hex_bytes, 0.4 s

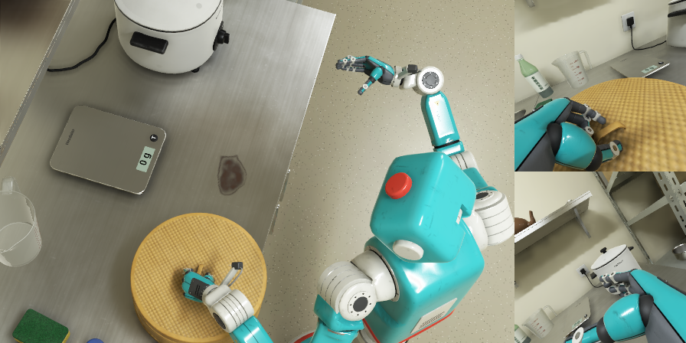R 299 1483 929, -86 -2 -52, -52 -3 86, 63, tips 10 -8 81, 14 69 82, 3 70 83, -8 70 80, -19 69 68. L 2 1606 542, 10 83 55, 97 5 -24, 14, tips 10 -15 82, 10 -48 82, 4 -29 45, -6 -27 40, -14 -27 36. Camera 1724, 6 90 43, 100 -7 0

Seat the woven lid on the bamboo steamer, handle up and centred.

80080080080080080000080080080080080080080080080080080080080080080081E7FA7DE800800800A767F38438038037CD80180180083780080180E7FF80780C
